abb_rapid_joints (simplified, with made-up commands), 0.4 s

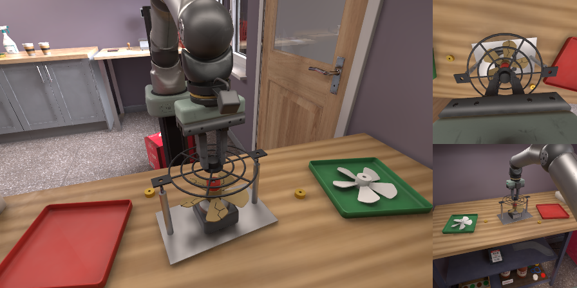R joints -1 54 1 54 -1 73 -6, 723 21 1010, 0 0 -100, 14 -99 0, 24. Torso joints 561. Base. Camera 1082 -63 1258, -84 22 -50, 27 96 -3
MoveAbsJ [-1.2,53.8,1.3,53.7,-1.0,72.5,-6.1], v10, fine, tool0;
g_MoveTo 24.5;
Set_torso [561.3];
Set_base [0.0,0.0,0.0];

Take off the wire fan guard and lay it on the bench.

MoveAbsJ [-6.8,46.3,-0.5,63.6,0.4,70.2,7.7], v200, fine, tool0;
g_MoveTo 0.1;
